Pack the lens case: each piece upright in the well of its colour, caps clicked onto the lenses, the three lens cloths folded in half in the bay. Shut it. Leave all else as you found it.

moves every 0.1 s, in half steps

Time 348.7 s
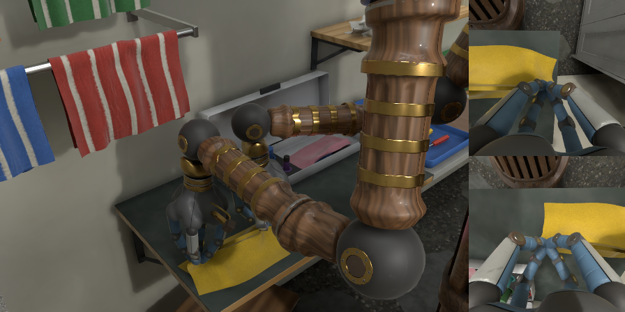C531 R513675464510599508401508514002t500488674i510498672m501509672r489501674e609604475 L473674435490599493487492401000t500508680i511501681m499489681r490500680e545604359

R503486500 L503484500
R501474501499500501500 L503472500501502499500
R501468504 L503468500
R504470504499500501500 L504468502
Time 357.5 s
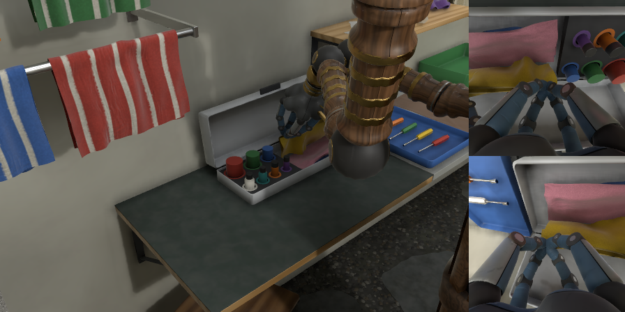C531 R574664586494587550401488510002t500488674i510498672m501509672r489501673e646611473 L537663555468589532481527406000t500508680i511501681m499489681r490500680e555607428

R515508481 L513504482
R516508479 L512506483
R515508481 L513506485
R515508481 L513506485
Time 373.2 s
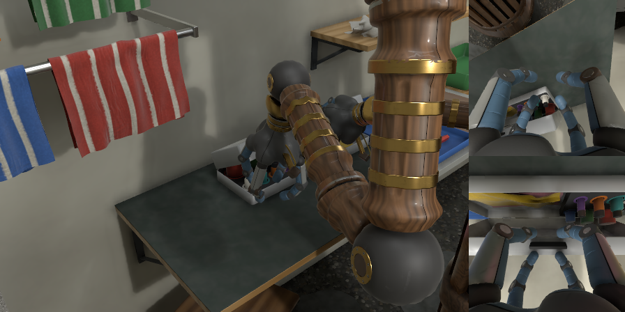C531 R554653538449553568421440487062t500459679i541500679m500540679r460500679e684603448 L515650465487598517446507416059t500540679i540500679m500461679r460500678e548603355

R504508496503500503500
Rr499501500
hold
Rr498501500
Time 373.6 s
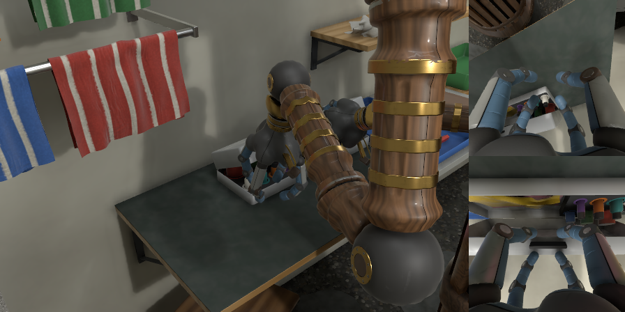C531 R554654538448551568422439486062t500459679i541500679m500540679r460500679e684603447 L515650465487598517446507416059t500540679i540500679m500461679r460500678e548603355

R500498500503500500500t500498500i502500500m500503500r496500501
R499494501508500503500t500492500i508500500m501510500r489500501
R496490501514500509500t500489500i511500500m500515500r487500500
R497490503515500510500m500511500r487500500
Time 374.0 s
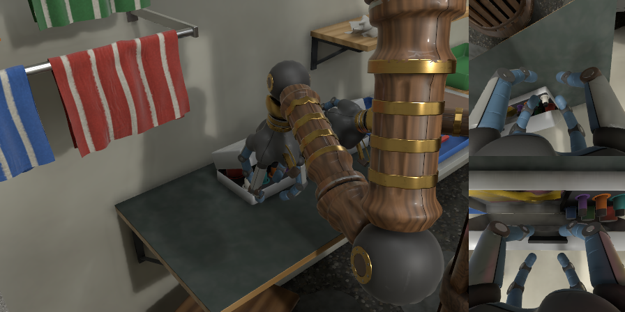C531 R554652538446544572425437482081t500450679i549499679m500550679r449500679e684602445 L515650465487598517446507416059t500540679i540500679m500461679r460500678e548603355

R499490499511500509500m500505500r493500500
R500492497507500507500m499500500r500499500
R501494499504500504500m500499500
R501498499503500503500i499503500r503500500
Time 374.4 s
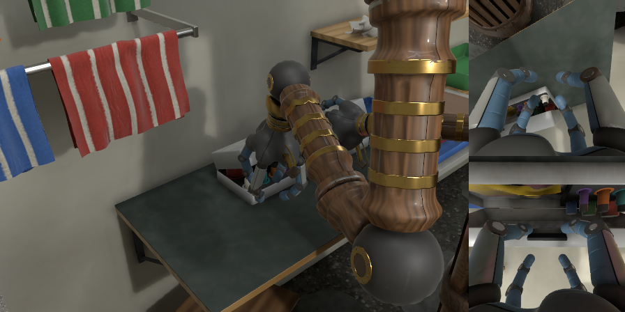C531 R553651538444538574427435479085t500448679i553498679m500553679r446500679e684602442 L515650465487598517446507416059t500540679i540500679m500461679r460500678e548603355

R503502497i498503499m500499500
R506508495i498503499
R507514493
R507516493i498502500
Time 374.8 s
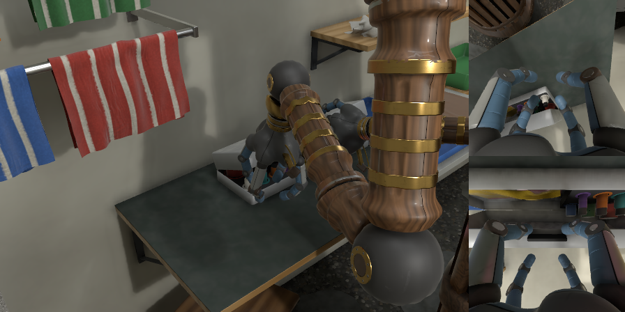C531 R554653537444538574427435479085t500448679i553500679m500552679r448500679e684601441 L515650465487598517446507416059t500540679i540500679m500461679r460500678e548603355

R506518495
R504518493
R504518493499500499500
R504512496i498500499
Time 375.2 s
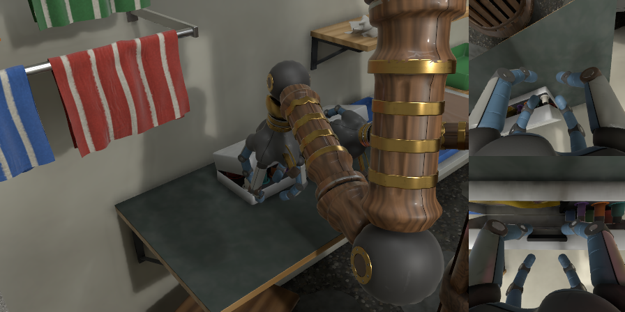C531 R555657536444538574427435479085t500448679i552501679m500552679r448500679e683601439 L515650465487598517446507416059t500540679i540500679m500461679r460500678e548603355

hold
hold
hold
hold
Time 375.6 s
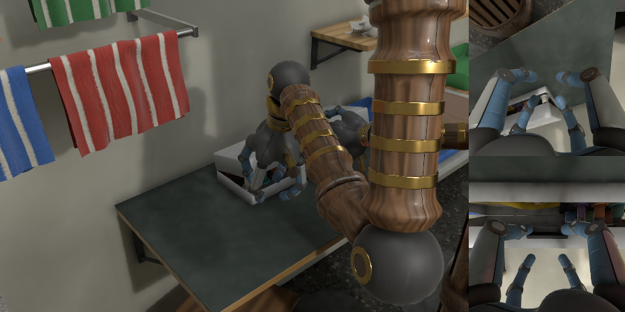C531 R555658536444539574427435479085t500448679i551500678m500552679r448500679e684601439 L515650465487598517446507416059t500540679i540500679m500461679r460500678e548603355

Ri499500500
R500498500t500501500
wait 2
R501506499
R504514496t500501499i499501501
R506518495
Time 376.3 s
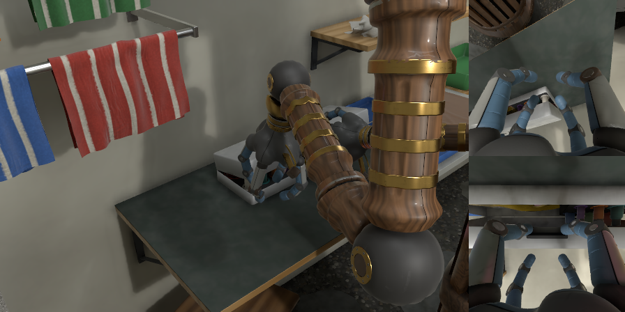C531 R555659535444539574427435479084t500448679i551500679m500552679r448500679e683601439 L515650465487598517446507416059t500540679i540500679m500461679r460500678e548603355

R506520495499500501500
R504520496
R503518497499500499500t500501500
R501516499
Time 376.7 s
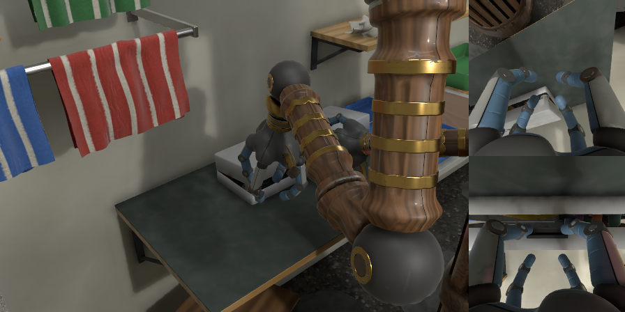C531 R556664534444539573427435479084t500448678i552500679m500552679r448500679e683601439 L515650465487598517446507416059t500540679i540500679m500461679r460500678e548603355

R501514499499500499500
R501512499i500501499
R501512499
R501512499
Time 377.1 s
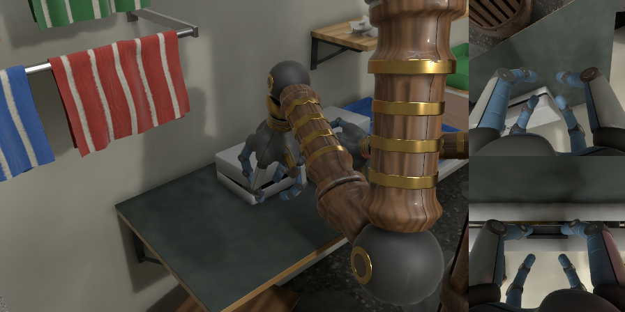C531 R556667534444540573427435480084t500448679i551500679m500552679r448500679e682602439 L515650465487598517446507416059t500540679i540500679m500461679r460500678e548603355

R501510499
R501508499
R501508499
R503508500t500499500i500500501
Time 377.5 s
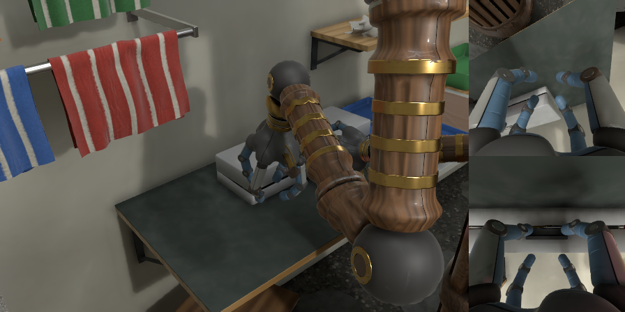C531 R556669534444540573427435480084t500449679i551501678m500552679r448500679e681602439 L515650465487598517446507416059t500540679i540500679m500461679r460500678e548603355

R503508500
R503506500i500499500
R503504497
R503504497
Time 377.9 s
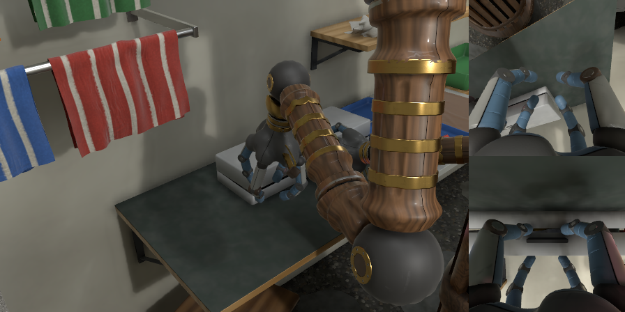C531 R556671534445540573427435480085t500448679i551500679m500552679r448500679e681602439 L515650465487598517446507416059t500540679i540500679m500461679r460500678e548603355

R501504499
hold
hold
R503496500492502494500e511502515
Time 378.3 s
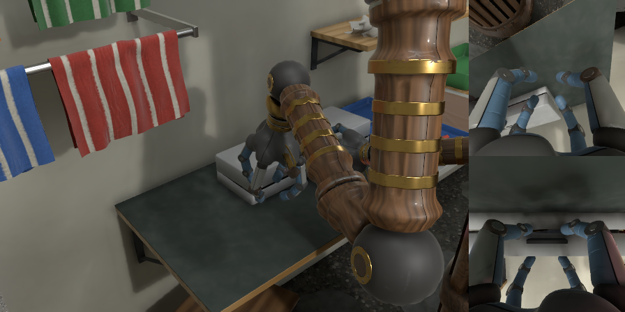C531 R556671534445540573427435480085t500448679i551500679m499552679r448501679e681602439 L515650465487598517446507416059t500540679i540500679m500461679r460500678e548603355

R506492500483502488500r501499499
R503492497481500485500m501499500e519504537
R501490499478500482500
R500488500475500482500
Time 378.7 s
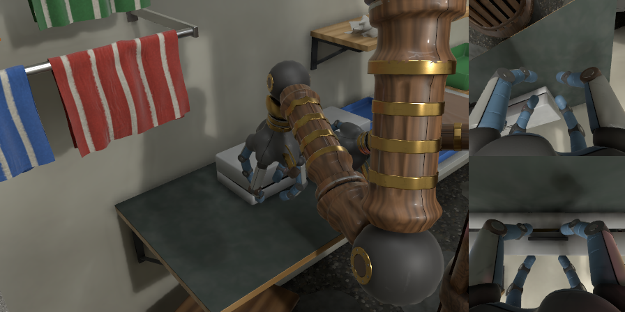C531 R557670534450555567420441489085t500448679i551500679m499552679r448500678e684603446 L515650465487598517446507416059t500540679i540500679m500461679r460500678e548603355

R499488501474500481500
R497490500474500481500
R497492500475500482500
R500494500478500485500r501500500
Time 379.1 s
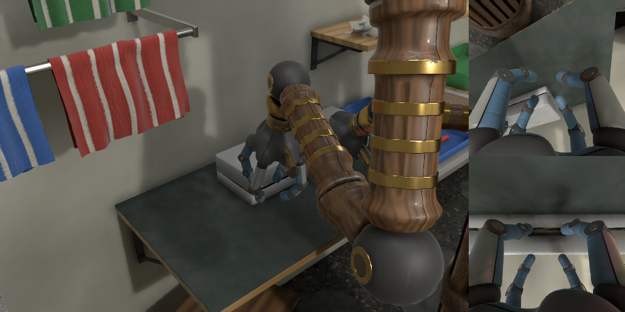C531 R557668533458571556413450498085t500448679i551500679m499552679r448500678e680605453 L515650465487598517446507416059t500540679i540500679m500461679r460500678e548603355

R501498501488500490500
Rr501499500
R503502500m502499500r501499501
Rr502499501
